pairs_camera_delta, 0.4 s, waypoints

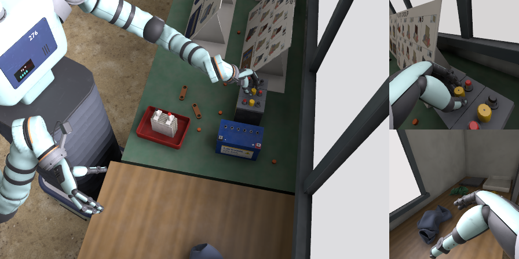R -223 141 839, 78 29 55, 3 86 -50, 81, tips 13 -10 103, 18 89 104, 3 90 105. L 208 -141 1257, 43 68 59, -57 71 -41, 18, tips 13 -22 104, 20 -53 105, 6 -52 104. Base. Camera 1153, 2 -49 -87

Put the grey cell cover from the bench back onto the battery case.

R: position x=+0 y=+1 z=+0 | L: position x=+0 y=+2 z=+0 rotation rx=-0.1 ry=-0.1 rz=+0.1 grip=+21 thumb thumb_x=+0 thumb_y=+7 thumb_z=+0 index index_x=+0 index_y=-9 index_z=+0 middle middle_x=-1 middle_y=-18 middle_z=+1 | base forward=+0 left=+0 turn_left=+0.0
